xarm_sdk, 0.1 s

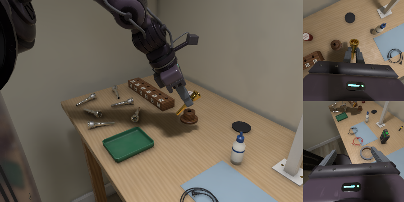R 382 -67 216, -6 80 -60, 100 1 -8, 110. L 411 477 130, 48 -7 -87, -18 -98 -2, 13. Camera 201 -53 443, 17 86 -49, 98 -22 -3
right.set_servo_cartesian([381.7, -67.0, 215.9, -172.4, -52.9, 84.5])
right.set_gripper_position(850)
left.set_servo_cartesian([411.4, 476.7, 129.7, -178.4, -29.0, -11.4])
left.set_gripper_position(103)

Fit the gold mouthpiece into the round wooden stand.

right.set_servo_cartesian([381.8, -66.9, 215.9, -172.6, -52.9, 84.6])
left.set_servo_cartesian([419.7, 498.9, 130.7, -178.7, -38.2, -10.7])
left.set_gripper_position(3)
